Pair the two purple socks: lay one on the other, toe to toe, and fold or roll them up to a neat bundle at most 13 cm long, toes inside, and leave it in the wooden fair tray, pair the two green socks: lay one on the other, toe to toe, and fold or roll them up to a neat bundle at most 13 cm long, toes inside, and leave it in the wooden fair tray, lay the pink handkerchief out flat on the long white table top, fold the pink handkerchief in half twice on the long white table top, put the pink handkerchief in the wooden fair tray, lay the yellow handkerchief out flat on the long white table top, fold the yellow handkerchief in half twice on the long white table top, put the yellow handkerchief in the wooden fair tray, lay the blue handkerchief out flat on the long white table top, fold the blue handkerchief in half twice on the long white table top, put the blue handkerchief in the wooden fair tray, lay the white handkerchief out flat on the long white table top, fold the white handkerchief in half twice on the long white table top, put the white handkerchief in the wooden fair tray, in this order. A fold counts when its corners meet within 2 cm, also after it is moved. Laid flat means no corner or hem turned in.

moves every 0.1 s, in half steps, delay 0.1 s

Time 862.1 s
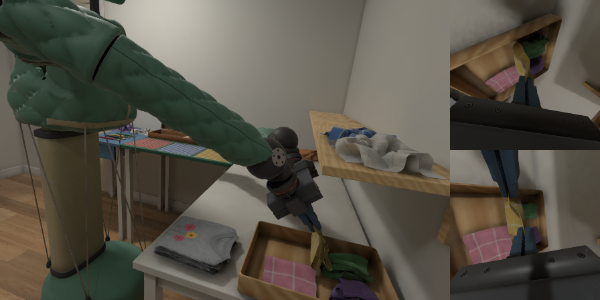C515 R561575378566575507575436483003e415471350 L563575397526573437559436451003e490551544

R496520505 L499520504
R488518506 L491520505
R481522508 L484522507
R475524508 L478522508
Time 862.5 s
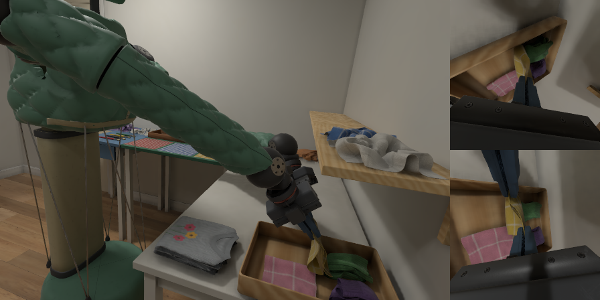C515 R561580378566575507575436483003e416473351 L562580397526573437559436451003e489552544

R474524510500500503500e503532503 L477524510502498501500
R474522510501500506500e502540501 L477524510505498504500
R474522507501500508500e505530504 L477522507506498505500
R474522507501500508500 L475520508506496505500
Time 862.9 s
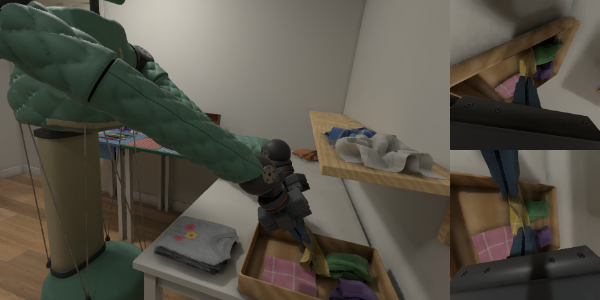C515 R556585380564577507576438483003e414478349 L558586398526574438561438450003e487556546

R472520509501500508500 L474520510508496506500
R474520510501500508500 L477520510508498506500
R475520508501500508500 L477518507508496506500
R475520508502500510500 L477520510508494506500
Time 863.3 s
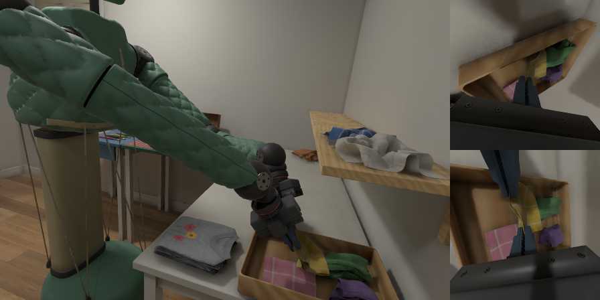C515 R551591381559581509580443482003e413480349 L552591399524579443565444449003e485558545

R475518508502500510500 L478518508508494506500
R478516508502500510500 L478518508508496506500
R479516506502500510500 L481516508509496505500
R481516508502498510500 L482516509509496505500
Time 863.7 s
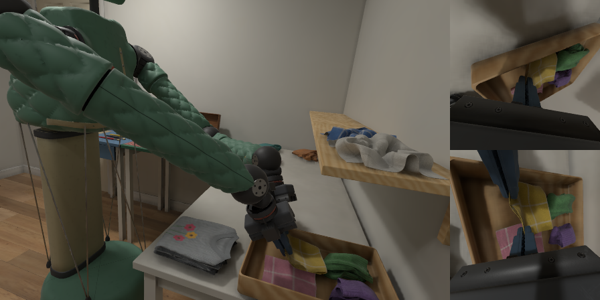C515 R547595382554584510584449481003e412480349 L548595400522582447568448448003e484559545

R483512505 L487512507507496503500
R486510504500500503500 L488510506
R489508504500502503500 L491510505504498501500
R490506502 L492510504504498501500
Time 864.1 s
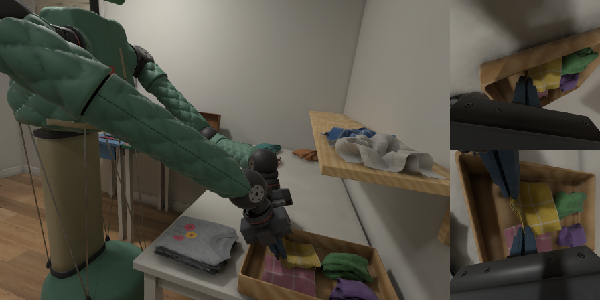C515 R544599382550586512586452481003e412482349 L546599401522584451570452448003e483560544

R494502501499500502500 L495504503
R496498502e515510510
Re515510510
hold
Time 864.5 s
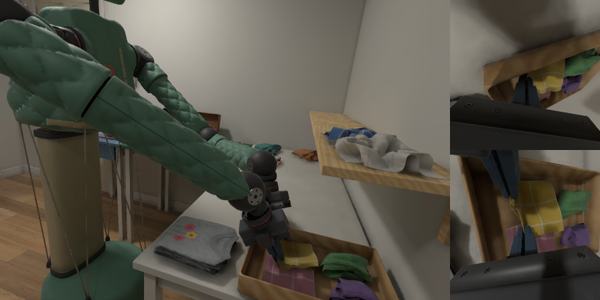C515 R543600383550586512586453481003e413482349 L545600401522585452571453448003e483560544

hold
L497498503
L497500503502500501500
L497502503
R497496503499502502510 L497500503500500503510
